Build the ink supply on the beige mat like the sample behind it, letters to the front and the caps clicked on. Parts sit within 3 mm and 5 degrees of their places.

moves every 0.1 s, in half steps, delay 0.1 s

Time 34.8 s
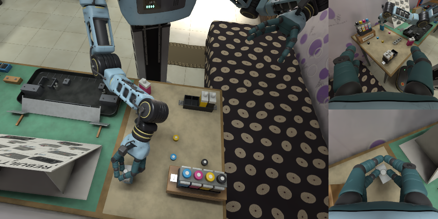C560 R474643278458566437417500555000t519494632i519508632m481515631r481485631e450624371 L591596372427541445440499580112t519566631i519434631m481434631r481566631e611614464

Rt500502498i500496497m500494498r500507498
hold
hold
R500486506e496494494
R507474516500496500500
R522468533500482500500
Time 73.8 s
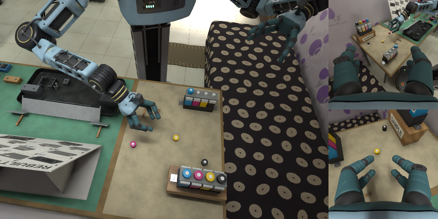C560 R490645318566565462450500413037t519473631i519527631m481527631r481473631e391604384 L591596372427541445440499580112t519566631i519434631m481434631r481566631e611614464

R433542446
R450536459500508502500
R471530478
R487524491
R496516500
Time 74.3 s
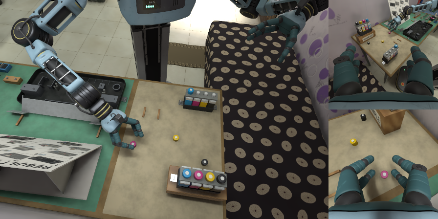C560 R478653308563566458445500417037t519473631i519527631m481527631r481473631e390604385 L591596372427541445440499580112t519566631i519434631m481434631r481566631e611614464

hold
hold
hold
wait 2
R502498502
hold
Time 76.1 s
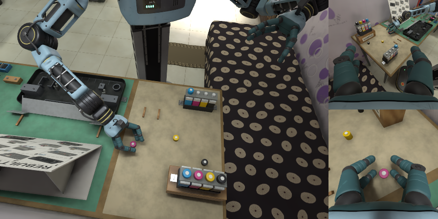C560 R479661308563565458445500416032t519476631i519524631m481524631r481476631e392607385 L591596372427541445440499580112t519566631i519434631m481434631r481566631e611614464

Rt500505500i500496500m500495500r500504500
Rr500505500
Rt500505500i500496500m500494500r500505500
Rt500504500i500496500m500496500r500505500
Rt500502499m500497499r500503499
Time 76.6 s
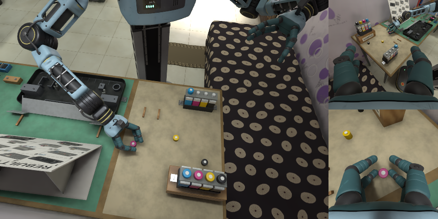C560 R478661308563565458445500416022t519481631i519520631m481519631r481481631e392607385 L591596372427541445440499580112t519566631i519434631m481434631r481566631e611614464

Rt500505498i500493498m500492497r500507498
Rt500507497i500489496m500488495r500512496
Rt500507497i500490496m500487495
Rt500504499m500488496r500512496
Ri500497499m500489496
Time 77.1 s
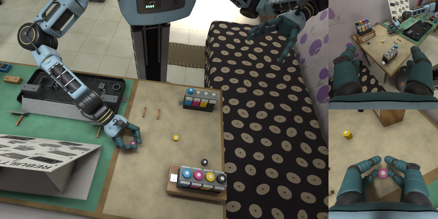C560 R478661308563565458445500416003t519490628i519508627m481517630r481482631e392607385 L591596372427541445440499580112t519566631i519434631m481434631r481566631e611614464

Rt500494503i500508504m500500501r500501500
hold
hold
Rr500502500
Rr500503500
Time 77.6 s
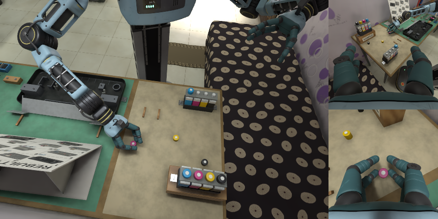C560 R478661308563565458445500416015t519484631i519515631m481519632r481481631e392607385 L591596372427541445440499580112t519566631i519434631m481434631r481566631e611614464

R502490504m500497500
R508476508e496488494
R525458519500498500500r500503499
R546446535500494500500m500496499r500504499
R567438552500490500500
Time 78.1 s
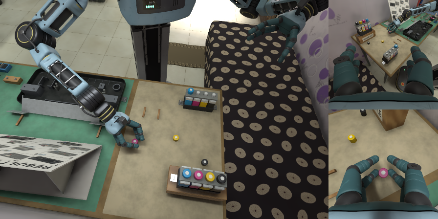C560 R481657310564565459445500416016t519484631i519516631m481518632r481482632e392606385 L591596372427541445440499580112t519566631i519434631m481434631r481566631e612614464

R580436564500486500500
R588438569500484500500m500495498r500504499
R592442571500484500500
R594446573500484500500r500505499
R594446573500484498500m500495498
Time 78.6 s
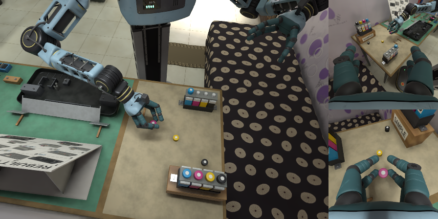C560 R500643324567566465455499411016t519484631i519516631m481518632r481482632e396608382 L591596372427541445440499580112t519566631i519434631m481434631r481566631e612614464

R594450575502482498500
R596454575502482500500
R596458577500482500500m500495498r500506498e578526464
R598462577500484500500e584524465
R598470577500484498500e588522469
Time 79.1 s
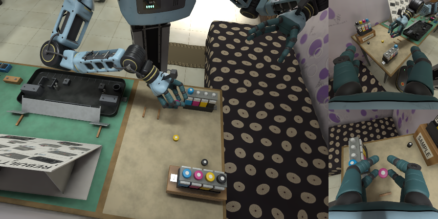C560 R522633340571566474466500406016t519484631i519516631m481518631r481482632e410616374 L591596372427542445440499580112t519566631i519434631m481434631r481566631e612614464

R598480577500484498500m500494498r500506498
R584498567500486500500
R565516554500490500500r500506498
R540526536
R517528519
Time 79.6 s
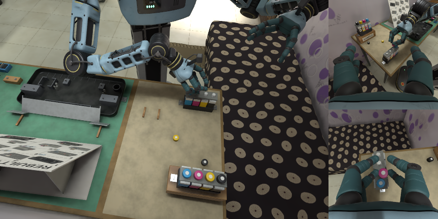C560 R543633356573566482476500403016t519484631i519516631m481518631r481482631e430622370 L591597372427541445440499580112t519566631i519434631m481434631r481566631e612614464

R504520508m500493498r500507497
hold
hold
hold
Rm500492498r500507498
hold
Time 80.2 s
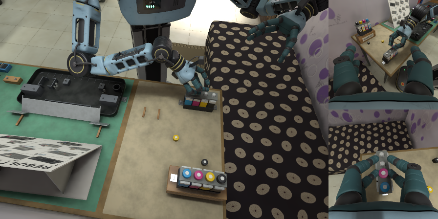C560 R544635357573566482476500403016t519484631i519516631m481518631r481483631e431623371 L591596372427541445440499580112t519566631i519434631m481434631r481566631e611614464

hold
R496500500
R494500500m500492498r500508498
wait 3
Rm500491497
R498500500
R496504500r500509497
R496506500
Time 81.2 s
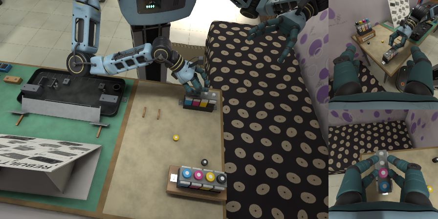C560 R543636356573566482476500403016t519484631i519516631m481517631r481482631e430623371 L591596372427541445440499580112t519566631i519434631m481434631r481566631e611614464

R496510502
R498512502
R498512502t500497500i500503500m500493497r500507497
R498508500t500492500i500508500m500499498r500501498
Rm500501498r500500498
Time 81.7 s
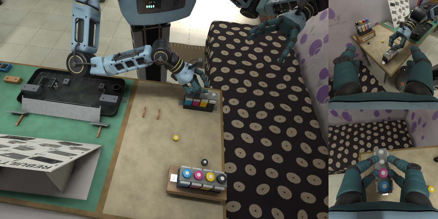C560 R543638356573566482476500403017t519483631i519517631m481517631r481482631e430624372 L591596372427541445440499580112t519566631i519434631m481434631r481566631e611614464

Rm500501498r500499498
Rm500502499r500498499
Rm500503500r500498500
Rm500504501r500497501
Rm500504501r500496501
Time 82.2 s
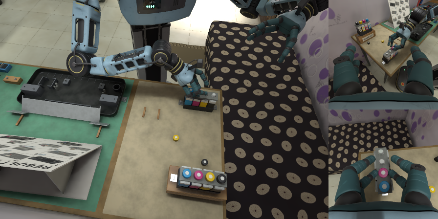C560 R543638356573566482476500403032t519476631i519524631m481520630r481480630e429624372 L591596372427541445440499580112t519566631i519434631m481434631r481566631e611614464

Rm500503501r500497501
hold
hold
R496482500
R494466496
R487456483
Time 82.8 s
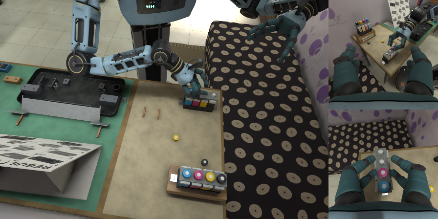C560 R543636356573566482476500403032t519476631i519524631m481524631r481477631e430623372 L591596372427541445440499580112t519566631i519434631m481434631r481566631e611614464

R478462465t500497500i500503500m500503500r500496500
R464482438
R453506419
R447530407e452476497
R444544403
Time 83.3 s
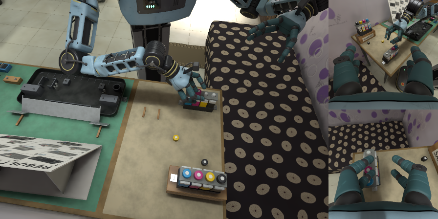C560 R535634342573566482477500403038t519473631i519527631m481526631r481473631e423619369 L591596372427541445440499580112t519566631i519434631m481434631r481566631e611614464

R445552405
R447558407
R449562413
R453562421
R462554438
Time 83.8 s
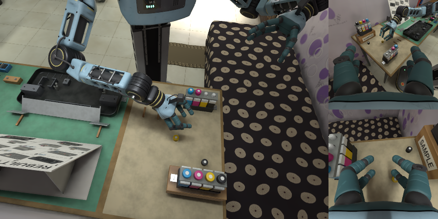C560 R524647321574566483477500403038t519473631i519527631m481527631r481473631e418616370 L591596372427541445440499580112t519566631i519434631m481434631r481566631e611614464

R471546456
R483534477
R491526490
hold
hold
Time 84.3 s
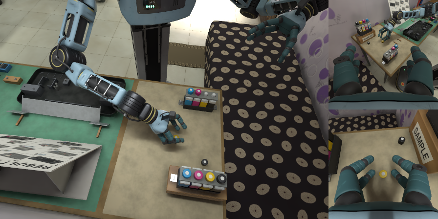C560 R520655315573566482477500403038t519473631i519527631m481527631r481473631e418617371 L591596372427541445440499580112t519566631i519434631m481434631r481566631e611614464

hold
R498500502
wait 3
R500508502t500501500i500497500m500498500r500502500
R500520504t500505499i500492498m500493499r500507499
R500528504t500501500i500498500m500499500r500501500
